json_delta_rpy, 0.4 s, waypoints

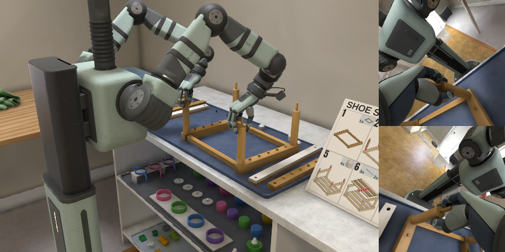R 377 -256 158, 0 -1 -100, -92 40 0, 22, tips 12 22 104, 20 57 105, 5 56 105, -8 34 55. L 396 64 157, 0 0 -100, 99 17 0, 23, tips 15 -23 104, 20 -58 105, 5 -60 105, -8 -34 49. Base. Camera -427 -1072 634, 55 75 -38, 80 -60 -2

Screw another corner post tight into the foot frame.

{"right": {"position": {"x": -0.3, "y": -1.4, "z": -1.7}, "rotation": {"roll": 0.1, "pitch": -0.2, "yaw": -43.7}, "grip": 0.04, "thumb": {"thumb_x": 2.0, "thumb_y": 12.1, "thumb_z": -3.0}, "index": {"index_x": -1.1, "index_y": -8.5, "index_z": -1.8}, "middle": {"middle_x": 0.0, "middle_y": -3.7, "middle_z": -0.9}, "ring": {"ring_x": 0.0, "ring_y": 0.0, "ring_z": -3.0}}, "left": {"position": {"x": -1.3, "y": -0.3, "z": 0.2}, "rotation": {"roll": -0.2, "pitch": -0.3, "yaw": 44.2}, "grip": 0.31, "thumb": {"thumb_x": -0.9, "thumb_y": 1.6, "thumb_z": -0.1}, "index": {"index_x": -0.1, "index_y": -1.5, "index_z": -0.1}, "middle": {"middle_x": 0.0, "middle_y": 1.0, "middle_z": 0.0}, "ring": {"ring_x": 0.0, "ring_y": -0.5, "ring_z": -0.7}}, "base": {"forward": 0.0, "left": 0.1, "turn_left": 0.0}}
